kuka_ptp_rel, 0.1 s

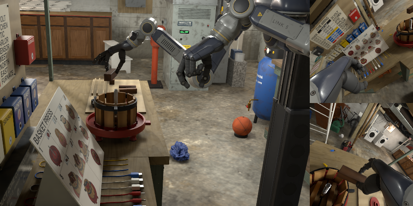R joints -23 40 27 93 -24 -83 9, 603 -208 257, 15 2 -99, 93 -35 13, 61, tips 15 33 124, 22 72 128, 4 145 110, -15 129 112, -32 113 96. L joints 93 87 -67 130 80 -80 37, 371 299 351, 0 0 -100, -100 1 0, 28, tips 15 -26 125, 24 -69 125, 6 -68 125, -9 -40 66, -21 -39 60. Torso joints 730. Base. Camera 592 1217 621, -11 -93 -34, -99 11 4

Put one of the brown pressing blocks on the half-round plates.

R: PTP_REL {A1 -0.62, A2 0.45, A3 -0.62, A4 -1.31, A5 1.78, A6 0.64, A7 -1.22}
R: GRIP(45.6)
